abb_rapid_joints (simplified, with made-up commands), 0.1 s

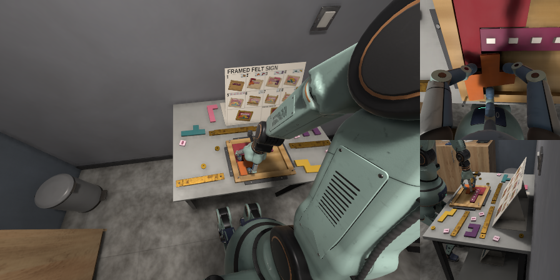R joints 5 10 142 14 16 103, 282 -14 36, 5 5 -100, -51 -86 -6, 54, tips 0 -35 146, 31 17 147, -30 17 147. Torso joints 203. Base. Camera 45 200 656, 52 -7 -85, -14 -99 0
MoveAbsJ [4.8,10.2,141.6,13.5,15.8,103.5], v10, fine, tool0;
g_MoveTo 54.2;
Set_thumb [0.0,-35.2,146.4];
Set_index [30.7,17.2,146.8];
Set_middle [-30.3,17.5,146.6];
Set_torso [202.6];
Set_base [0.0,0.0,0.0];

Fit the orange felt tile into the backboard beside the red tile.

MoveAbsJ [4.8,10.3,141.5,13.5,15.9,103.4], v10, fine, tool0;
Set_thumb [0.0,-35.7,146.4];
Set_index [30.8,17.1,146.8];
Set_middle [-30.2,17.3,146.6];
Set_base [-0.2,0.2,0.0];
